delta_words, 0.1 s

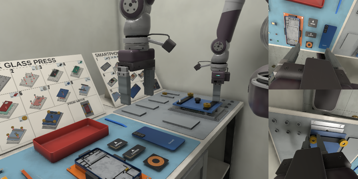R 354 263 817, 0 100 1, -38 0 -93, 25. L 5 147 503, -1 100 1, 65 0 76, 88. Base. Camera 322, -1 25 97, 100 4 0

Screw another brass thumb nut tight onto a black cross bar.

R left 1 near 1 tipaway 0 open 11 L right 0 tipaway 0 B500500500
